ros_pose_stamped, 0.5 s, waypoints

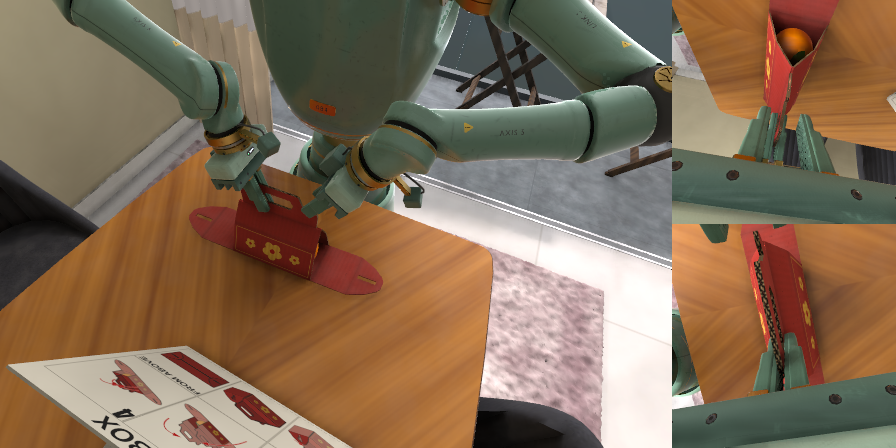R 426 20 856, -2 34 -94, 100 3 -1, 4. L 423 117 903, 1 -57 -82, 100 0 0, 29. Camera 827 304 1386, -60 -22 -77, -42 91 6
right_pose: {position: {x: 0.4261, y: 0.0202, z: 0.8559}, orientation: {x: -0.685, y: -0.707, z: -0.120, w: 0.127}}
right_gripper: {position: 0.0039}
left_pose: {position: {x: 0.4234, y: 0.1165, z: 0.9035}, orientation: {x: 0.674, y: 0.675, z: -0.211, w: 0.215}}
left_gripper: {position: 0.0290}

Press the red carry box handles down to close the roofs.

right_pose: {position: {x: 0.4255, y: 0.0202, z: 0.8403}, orientation: {x: -0.686, y: -0.707, z: -0.118, w: 0.126}}
right_gripper: {position: 0.0052}
left_pose: {position: {x: 0.4217, y: 0.2106, z: 0.8549}, orientation: {x: 0.691, y: 0.708, z: -0.101, w: 0.104}}
left_gripper: {position: 0.0370}
